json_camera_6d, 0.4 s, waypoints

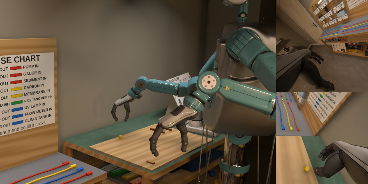R -90 142 1898, -3 98 21, -99 -7 16, 33, tips 15 23 125, 24 70 125, 6 71 125. L 94 169 1055, -3 98 21, 94 -4 34, 77, tips 15 -1 124, 24 -93 126, 7 -93 126. Base. Camera 658, 3 -98 -21
{"right": {"position": [-0.090, 0.142, 1.898], "rotation": [-0.167, 0.200, -0.966, -0.985, -0.066, 0.157], "gripper": 0.033, "thumb": [0.015, 0.023, 0.125], "index": [0.024, 0.070, 0.125], "middle": [0.006, 0.071, 0.125]}, "left": {"position": [0.094, 0.169, 1.055], "rotation": [-0.344, -0.208, 0.916, 0.938, -0.043, 0.343], "gripper": 0.077, "thumb": [0.015, -0.001, 0.124], "index": [0.024, -0.093, 0.126], "middle": [0.007, -0.093, 0.126]}, "base": [0.000, 0.000, 0.000]}

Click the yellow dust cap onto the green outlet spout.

{"right": {"position": [-0.093, 0.236, 1.916], "rotation": [-0.175, 0.199, -0.964, -0.984, -0.068, 0.165], "gripper": 0.033, "thumb": [0.015, 0.023, 0.125], "index": [0.024, 0.070, 0.125], "middle": [0.006, 0.072, 0.125]}, "left": {"position": [0.094, 0.169, 1.055], "rotation": [-0.344, -0.208, 0.916, 0.938, -0.043, 0.343], "gripper": 0.077, "thumb": [0.015, -0.001, 0.124], "index": [0.024, -0.094, 0.126], "middle": [0.007, -0.093, 0.126]}, "base": [0.000, 0.000, 0.000]}
